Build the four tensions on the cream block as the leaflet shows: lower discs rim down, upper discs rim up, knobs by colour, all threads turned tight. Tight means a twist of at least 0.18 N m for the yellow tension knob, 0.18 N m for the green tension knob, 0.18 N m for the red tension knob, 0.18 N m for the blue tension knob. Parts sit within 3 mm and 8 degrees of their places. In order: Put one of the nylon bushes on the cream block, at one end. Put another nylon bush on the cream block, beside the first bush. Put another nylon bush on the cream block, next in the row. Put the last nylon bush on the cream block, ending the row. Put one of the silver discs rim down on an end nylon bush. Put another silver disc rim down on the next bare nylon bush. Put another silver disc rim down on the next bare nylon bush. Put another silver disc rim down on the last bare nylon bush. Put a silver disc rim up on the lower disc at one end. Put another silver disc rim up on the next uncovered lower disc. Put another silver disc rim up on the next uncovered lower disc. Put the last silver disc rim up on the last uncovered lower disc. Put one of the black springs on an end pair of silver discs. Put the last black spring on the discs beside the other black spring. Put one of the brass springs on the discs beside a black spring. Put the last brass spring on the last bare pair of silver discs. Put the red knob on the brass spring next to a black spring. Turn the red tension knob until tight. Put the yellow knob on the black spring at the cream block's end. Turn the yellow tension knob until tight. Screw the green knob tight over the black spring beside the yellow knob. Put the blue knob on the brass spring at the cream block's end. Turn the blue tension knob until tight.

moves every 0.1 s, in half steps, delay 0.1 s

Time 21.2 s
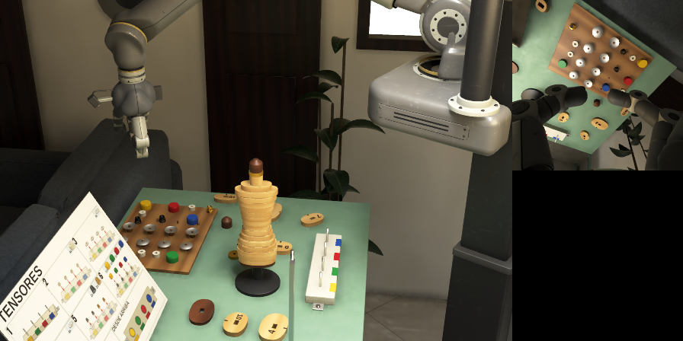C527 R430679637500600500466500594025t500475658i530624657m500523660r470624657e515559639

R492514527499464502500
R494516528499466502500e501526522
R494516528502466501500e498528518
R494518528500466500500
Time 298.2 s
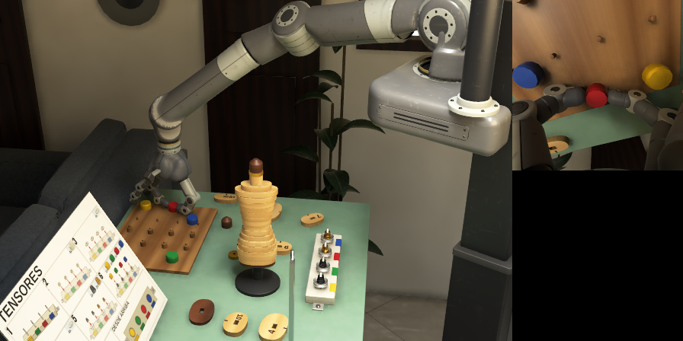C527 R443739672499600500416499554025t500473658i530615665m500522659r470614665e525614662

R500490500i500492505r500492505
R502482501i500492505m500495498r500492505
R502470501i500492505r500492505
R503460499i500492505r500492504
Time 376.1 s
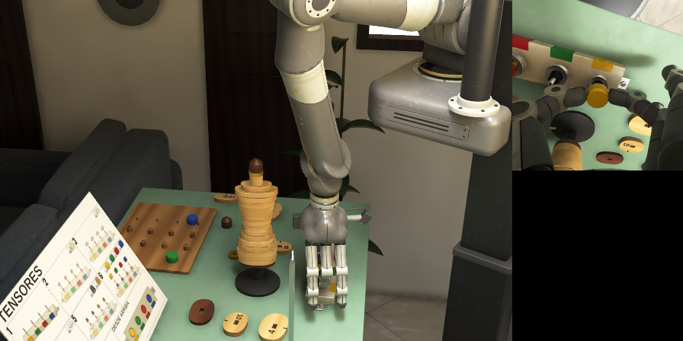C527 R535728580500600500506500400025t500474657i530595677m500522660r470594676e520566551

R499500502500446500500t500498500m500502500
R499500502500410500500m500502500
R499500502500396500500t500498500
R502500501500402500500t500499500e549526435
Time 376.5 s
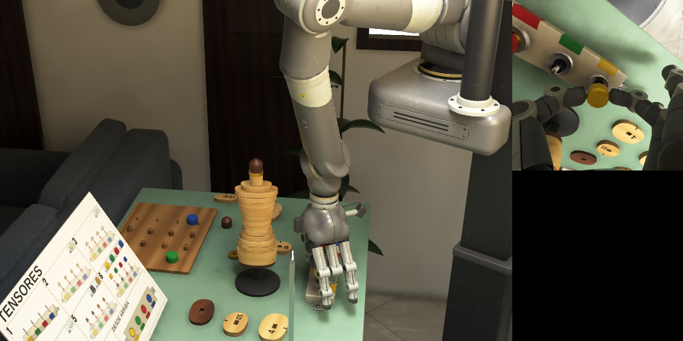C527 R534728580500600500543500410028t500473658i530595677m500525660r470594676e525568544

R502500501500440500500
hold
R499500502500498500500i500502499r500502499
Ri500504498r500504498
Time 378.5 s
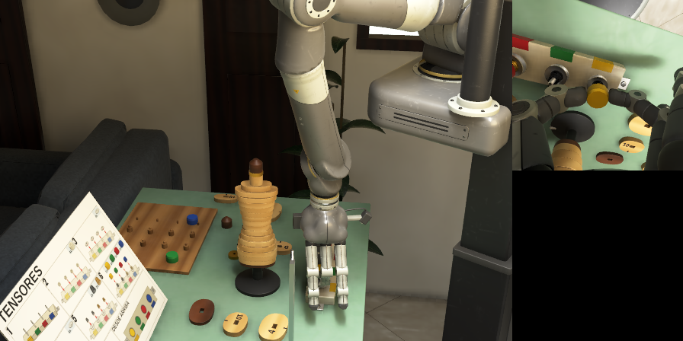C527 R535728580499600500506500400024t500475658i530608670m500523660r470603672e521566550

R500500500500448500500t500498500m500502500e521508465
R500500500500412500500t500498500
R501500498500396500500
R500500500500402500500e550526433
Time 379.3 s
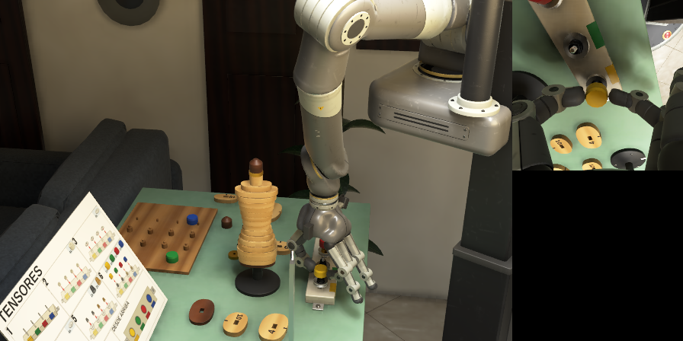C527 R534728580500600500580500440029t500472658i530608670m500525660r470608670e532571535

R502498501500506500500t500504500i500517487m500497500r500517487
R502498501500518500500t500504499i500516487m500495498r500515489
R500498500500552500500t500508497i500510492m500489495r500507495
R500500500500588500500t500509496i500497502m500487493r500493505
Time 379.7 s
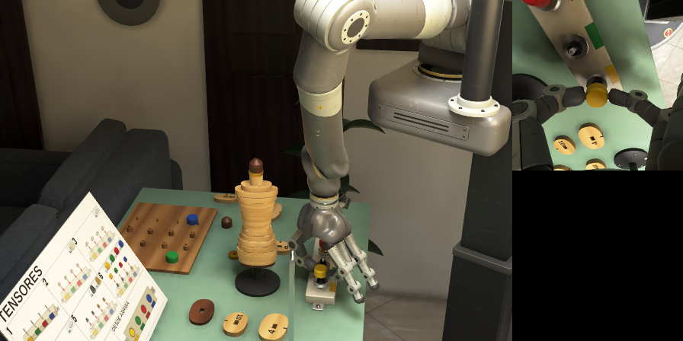C527 R535728580500600500576500435027t500473658i530618663m500523660r470619662e531571535

R500500500500604500500i500492506m500488494r500492506
R500498500498598499500i500492506m500488495r500492506
R500498500498560499500t500507497i500492506m500489495r500492505
Ri500492505m500490496r500492505
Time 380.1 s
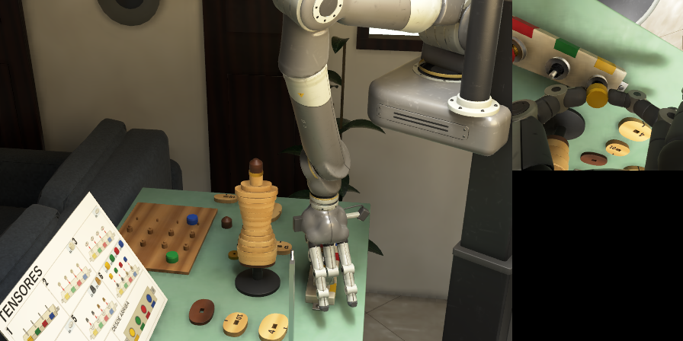C527 R534728580500600500514500401024t500475657i530615665m500522659r470613666e522566549

Rt500506498i500492505m500490496r500492505
Rt500505498i500492505m500492497r500492505
Rt500504499i500495503m500494498r500495503
R502498501500494500500t500501499i500501500m500498499r500501499
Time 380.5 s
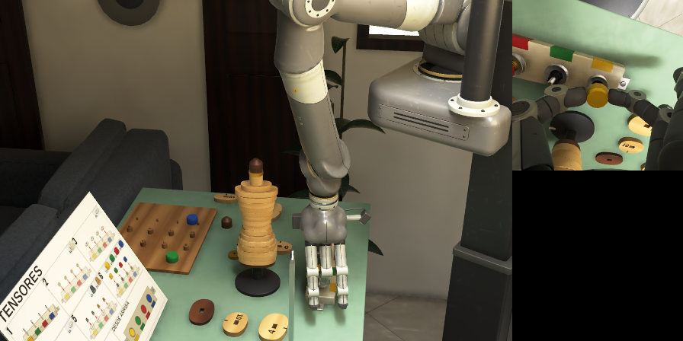C527 R534728580500600500506500400024t500475657i530606671m500522659r470604672e520566551

R502498501500484500500t500499500i500505497m500501500r500505497
R500500500500448500500t500498500m500502500
R500500500500412500500
R500500500499396502500i500501499e554528422
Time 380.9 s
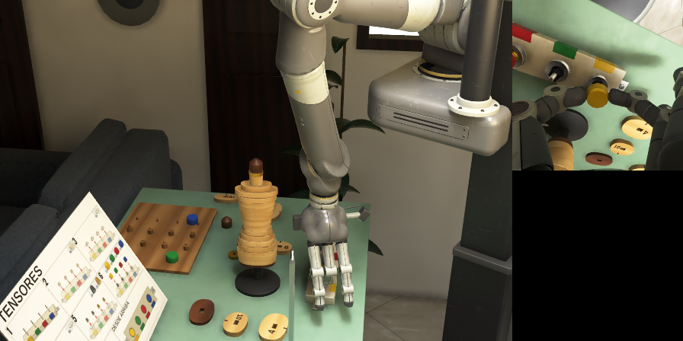C527 R535728580500600500525500403027t500473658i530608670m500524660r470605671e522566548

R500500500499402502500m500500499
R500500500502442501500
R500500500502482501500
R500500500t500500499
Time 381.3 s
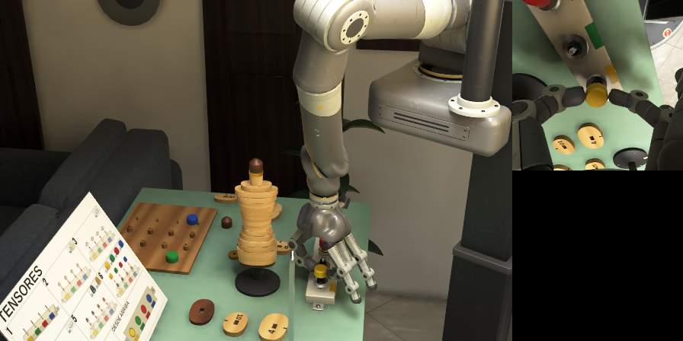C527 R535728580500600500579500439029t500472658i530609669m500524659r470606670e532571535

hold
Rt500503500i500516488m500498501r500518487
R500500500500506500500t500505499i500513490m500494498r500516489
R500500500500518500500t500510497i500505497m500486494r500507495
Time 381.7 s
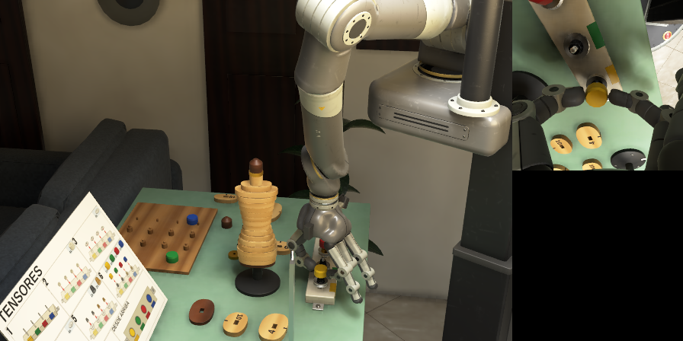C527 R535728580500600500580500440029t500472657i530611667m500524659r470609669e532571534

R500500500499552502500t500513494i500492506m500481490r500494504
R500500500499588502500t500511495i500492506m500484492
R500498500500604500500i500492506m500486494r500492506
R502498501498598499500t500509497i500492505m500488495r500492505
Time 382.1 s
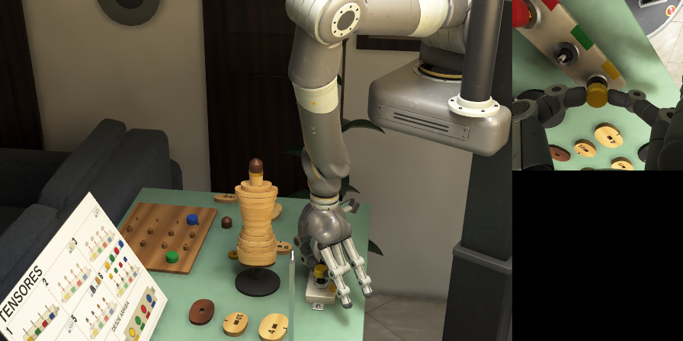C527 R534728580499600500551501414023t500475657i530614666m500521659r470614665e527569541

R502498501498558499500t500508497i500492505m500489496r500492505
R502498501501518498500t500506497i500492505m500491496r500492505
Rt500505498i500493504m500493497r500492505
Rt500504498i500494503m500494497r500492505
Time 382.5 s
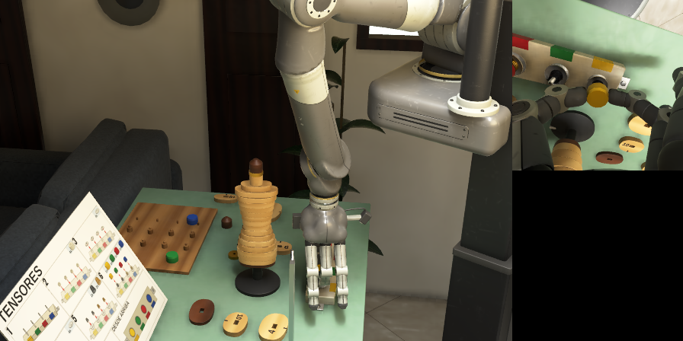C527 R534728580500600500506500400023t500475657i530605671m500522660r470606671e521566550

Rt500503499i500497501m500496498r500495502
R501500498500494500500t500501500i500502499m500498500r500502499
R501500498500482500500t500499500i500504498m500499500r500506497
R500500500500448500500t500498500i500504498m500502500
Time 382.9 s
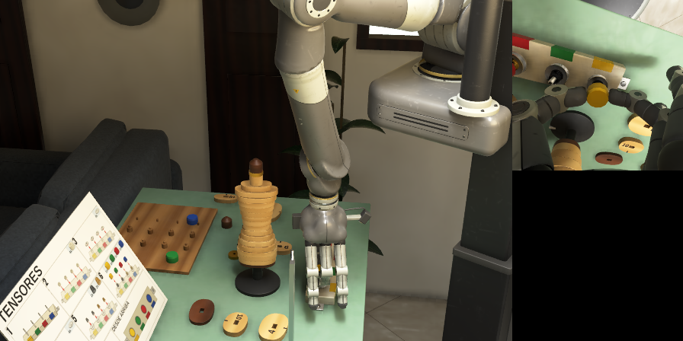C527 R534728580500600500508500400025t500474658i530600674m500523660r470599675e521566550

R500500500500412500500e539518440
R501500498499396502500
R501500498499402502500t500499500
R500500500500442500500t500499499
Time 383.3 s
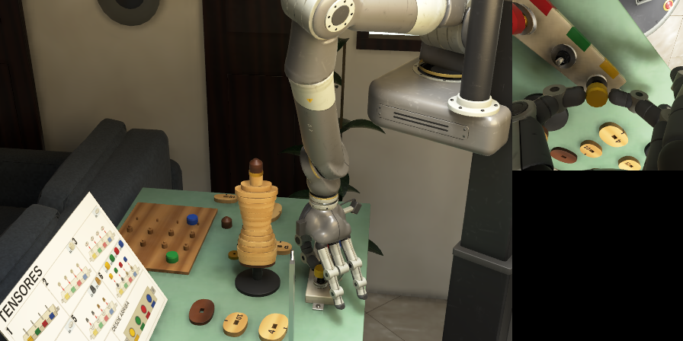C527 R535728580500600500561500421029t500472658i530604672m500525660r470605672e528569539

R498500499500482500500
Rt500500499
hold
Rt500504500i500521485m500497500r500520485
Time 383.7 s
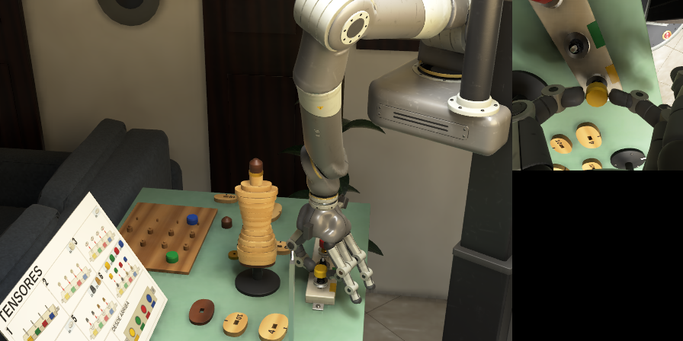C527 R534728580500600500580500440030t500471657i530604672m500525660r470605672e532571535

R501500503500506500500i500519486m500495498r500518486
R501500503500518500500t500508498i500510493m500488495r500510493
R502500501500552500500t500510496i500498502m500484492r500497502
R502500501500588500500t500509496i500494505m500486493r500492506
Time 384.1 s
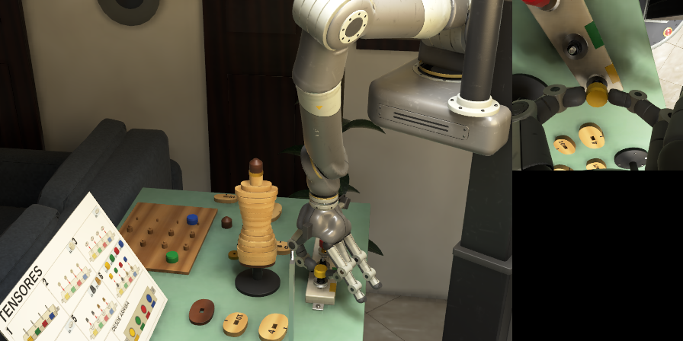C527 R534728580500600500576500435025t500474657i530619662m500523659r470621660e531571536

R501498503500602500500t500510496i500495504r500492506e459480560
R501498503500598500500t500508497i500494504m500488495r500492505
R502498501500560500500i500495504m500489495r500492505
Rt500506497m500490496r500492505
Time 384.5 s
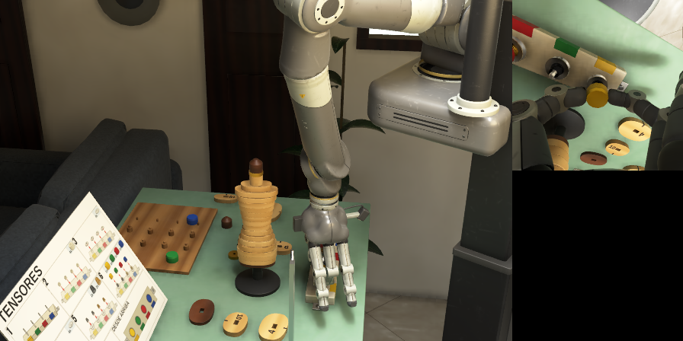C527 R534728580499600500514500401023t500475657i530612668m500522659r470612667e522567547

Rt500505498i500495503m500492497r500492505
Rt500504498i500496502m500493497r500492505
Rt500503499i500498501m500495498r500495503
R502498501500494500500t500501499i500503499m500498499r500501499
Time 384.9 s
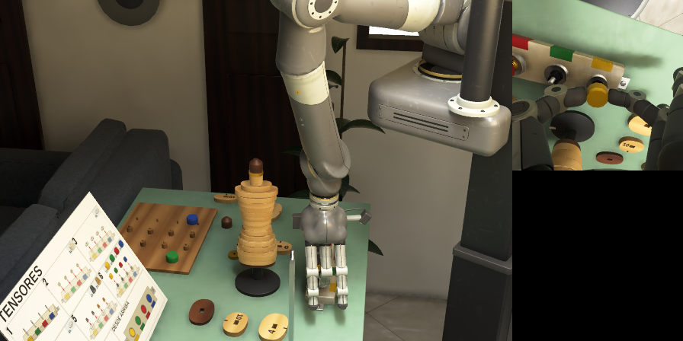C527 R534728580500600500506500400024t500474657i530606671m500522660r470602673e521566549

R502498501500482500500t500499500i500504498m500501500r500505497
R502500501500446500500t500498500m500502500
R502500501500410500500
R500500500500396500500
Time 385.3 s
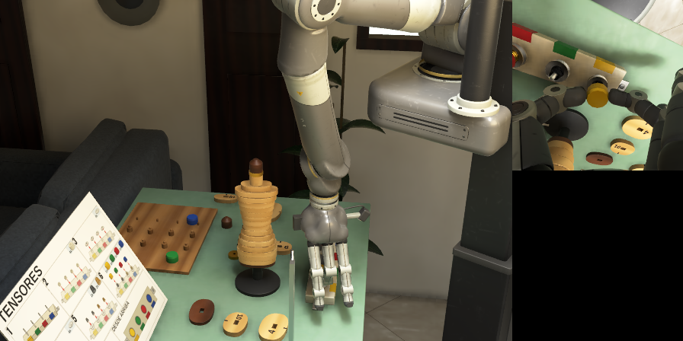C527 R535728580500600500525500403027t500473658i530609669m500524660r470604672e523567546

R498500499500402500500t500499500
R498500499499440502500
hold
hold
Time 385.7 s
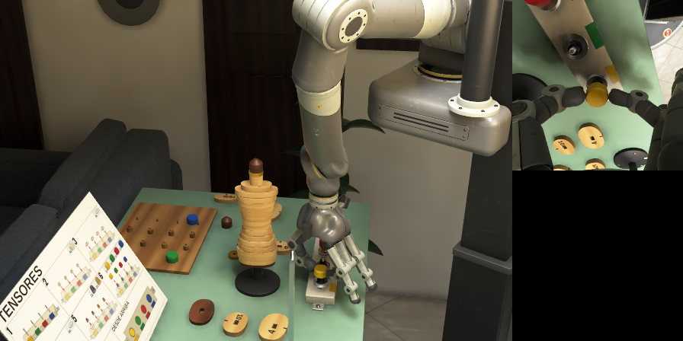C527 R534728580500600500579500439029t500472657i530609669m500525660r470605671e531571535

hold
R502500501500506500500t500504500i500515488m500498500r500520486
R502500501500518500500t500504499i500514488m500495498r500518487e497498503
R499500502500552500500t500507497i500509493m500489495r500509493
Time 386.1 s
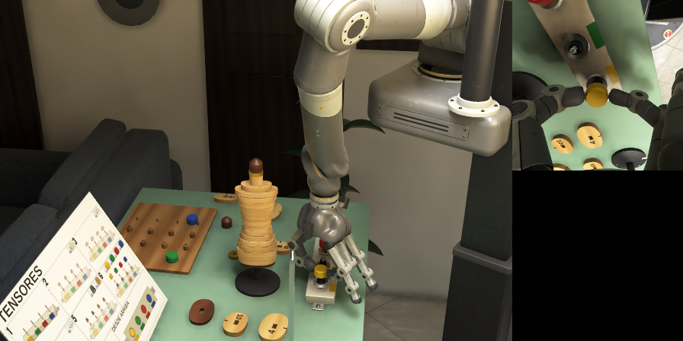C527 R535728580500600500579500438029t500472658i530611668m500524660r470608669e531571535

R500500500500588500500t500510496i500498502m500485493r500497502
R500500500500602500500t500509496i500492506m500487494r500493505
R501498503500598500500t500509497r500495503
R502498501501560498500t500508497i500492506m500488495r500498502
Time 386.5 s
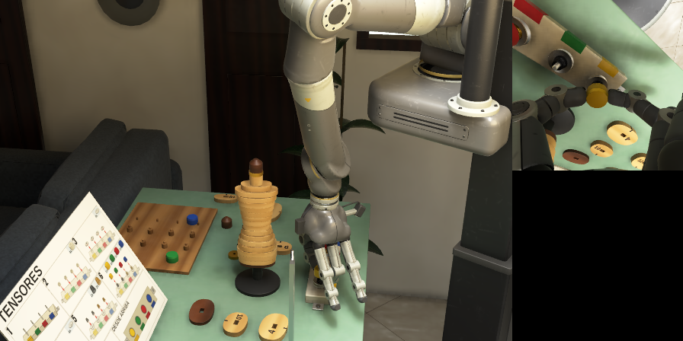C527 R534728580499600500532500405023t500475657i530618663m500522659r470612667e525568544

Rt500507498i500492505m500489496r500501500
R502498501498502499500t500505498i500492505m500491497r500502499
Ri500492505m500492497
Rt500504498i500492504m500493497r500499501
